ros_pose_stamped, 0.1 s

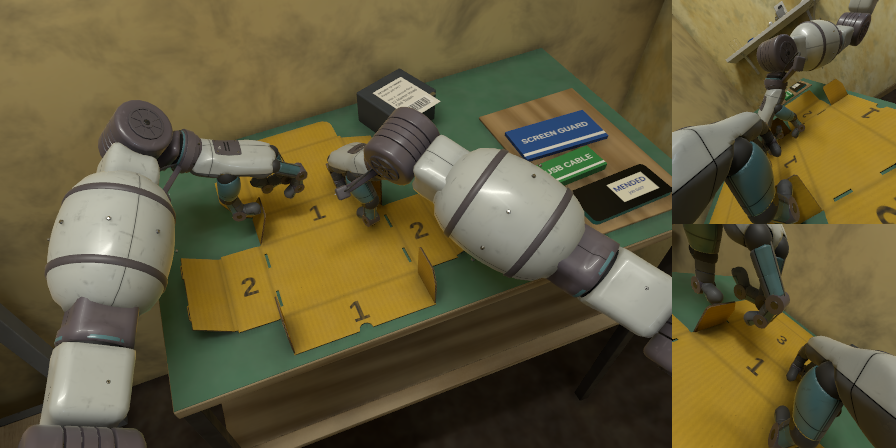R 825 60 2, 2 2 -100, 95 31 2, 28, tips 24 25 133, 25 91 135, 8 54 92. L 808 201 67, 3 -20 -98, -13 97 -21, 26, tips 24 -27 132, 24 -92 135, 8 -54 93. Base. Camera 197 147 710, 64 -5 -77, -20 -97 -10
right_pose: {position: {x: 0.8250, y: 0.0597, z: 0.0020}, orientation: {x: 0.589, y: 0.808, z: 0.014, w: 0.001}}
right_gripper: {position: 0.0275}
right_thumb: {thumb_x: 0.0238, thumb_y: 0.0247, thumb_z: 0.1333}
right_index: {index_x: 0.0246, index_y: 0.0913, index_z: 0.1350}
right_middle: {middle_x: 0.0084, middle_y: 0.0540, middle_z: 0.0924}
left_pose: {position: {x: 0.8079, y: 0.2007, z: 0.0674}, orientation: {x: -0.066, y: 0.992, z: -0.104, w: 0.010}}
left_gripper: {position: 0.0258}
left_thumb: {thumb_x: 0.0240, thumb_y: -0.0272, thumb_z: 0.1319}
left_index: {index_x: 0.0244, index_y: -0.0924, index_z: 0.1352}
left_middle: {middle_x: 0.0084, middle_y: -0.0544, middle_z: 0.0932}
base: {forward: 0.0000, left: 0.0000, turn_left: 0.000}

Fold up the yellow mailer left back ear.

right_pose: {position: {x: 0.8255, y: 0.0593, z: -0.0121}, orientation: {x: 0.590, y: 0.807, z: 0.008, w: -0.001}}
right_gripper: {position: 0.0319}
right_thumb: {thumb_x: 0.0268, thumb_y: 0.0227, thumb_z: 0.1353}
right_index: {index_x: 0.0236, index_y: 0.0963, index_z: 0.1380}
right_middle: {middle_x: 0.0084, middle_y: 0.0540, middle_z: 0.0926}
left_pose: {position: {x: 0.8130, y: 0.1825, z: 0.0484}, orientation: {x: -0.066, y: 0.992, z: -0.107, w: 0.009}}
left_gripper: {position: 0.0304}
left_thumb: {thumb_x: 0.0250, thumb_y: -0.0222, thumb_z: 0.1349}
left_index: {index_x: 0.0237, index_y: -0.0924, index_z: 0.1352}
left_middle: {middle_x: 0.0084, middle_y: -0.0544, middle_z: 0.0933}
